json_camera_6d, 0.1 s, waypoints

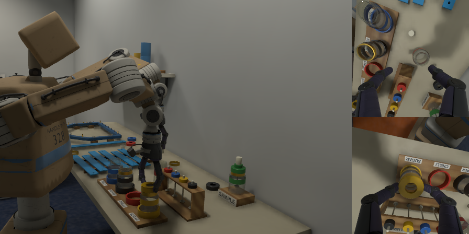R -84 222 1061, -5 98 18, -62 -17 76, 47, tips 0 -31 145, 0 33 146. L -83 127 1319, -4 98 18, 61 -12 78, 78, tips 0 48 146, 0 -47 146. Base. Camera 527, 4 -98 -18
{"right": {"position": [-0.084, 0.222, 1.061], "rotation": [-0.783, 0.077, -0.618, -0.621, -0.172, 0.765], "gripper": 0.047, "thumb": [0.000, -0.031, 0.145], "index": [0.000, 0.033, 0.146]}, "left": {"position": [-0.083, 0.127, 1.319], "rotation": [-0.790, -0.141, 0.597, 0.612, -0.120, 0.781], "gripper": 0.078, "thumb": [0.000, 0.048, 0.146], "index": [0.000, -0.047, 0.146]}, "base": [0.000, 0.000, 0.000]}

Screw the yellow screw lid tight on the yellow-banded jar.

{"right": {"position": [-0.085, 0.226, 1.061], "rotation": [-0.997, -0.055, 0.053, 0.062, -0.174, 0.983], "gripper": 0.032, "thumb": [0.000, 0.012, 0.124], "index": [0.000, -0.028, 0.107]}, "left": {"position": [-0.083, 0.127, 1.319], "rotation": [-0.790, -0.141, 0.597, 0.612, -0.119, 0.782], "gripper": 0.080, "thumb": [0.000, 0.049, 0.146], "index": [0.000, -0.048, 0.146]}, "base": [0.000, -0.001, -0.001]}
